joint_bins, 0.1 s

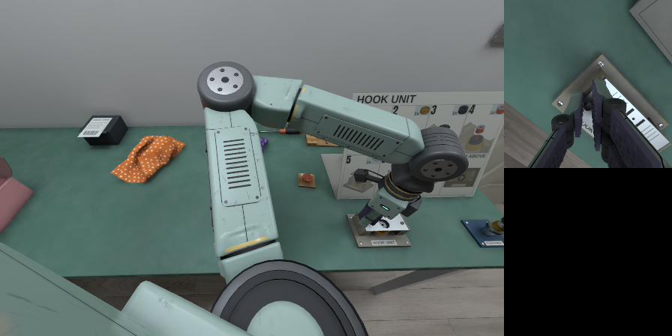R joints -40 108 86 129 73 82 -157, 551 -166 845, 0 0 -100, 93 -38 0, 8. Torso joints 599. Base. Head 22 50. Camera 227 29 1324, 60 24 -77, 37 -93 0

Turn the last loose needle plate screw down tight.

129 124 126 127 130 132 170 0 128 128 128 128 128 128
